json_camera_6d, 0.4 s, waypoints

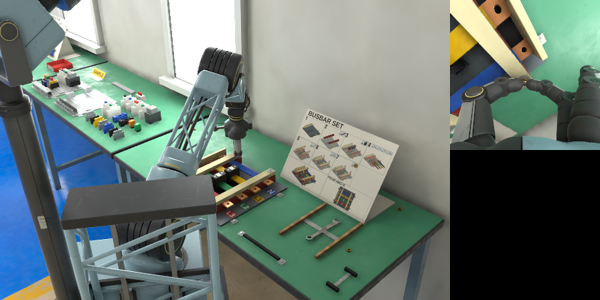R 49 4 2003, 2 75 66, -7 -66 75, 6, tips 0 -17 158, 30 111 168, 0 12 160, -30 113 166. Base. Camera 1066, -4 -87 -49
{"arm": {"position": [0.049, 0.004, 2.003], "rotation": [-0.997, 0.063, -0.043, -0.074, -0.660, 0.748], "gripper": 0.006, "thumb": [0.000, -0.017, 0.158], "index": [0.030, 0.111, 0.168], "middle": [0.000, 0.012, 0.160], "ring": [-0.030, 0.113, 0.166]}, "base": [0.000, 0.000, 0.000]}

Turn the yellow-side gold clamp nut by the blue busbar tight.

{"arm": {"position": [0.048, 0.005, 2.002], "rotation": [-0.814, -0.260, 0.520, 0.560, -0.589, 0.582], "gripper": 0.000, "thumb": [0.000, -0.011, 0.155], "index": [0.030, 0.107, 0.171], "middle": [0.000, 0.002, 0.154], "ring": [-0.030, 0.100, 0.174]}, "base": [0.000, 0.000, 0.001]}
